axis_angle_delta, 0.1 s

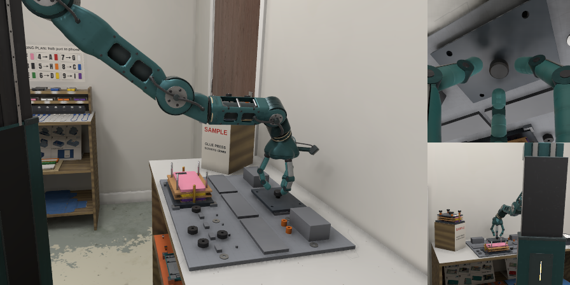R 607 256 63, 0 0 -100, -51 -86 0, 44, tips 0 -30 152, 26 15 152, -26 15 152. Base. Camera 567 -718 425, -16 96 -24, 98 17 3

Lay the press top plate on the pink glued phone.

position: 0.1 0.0 -1.3; rotation: -0.33 -0.94 -0.03 0.5; gripper: 4.4; thumb: 0.0 0.0 0.0; index: 0.0 0.1 0.0; middle: 0.0 0.0 0.0
base: 0.0 0.0 0.0
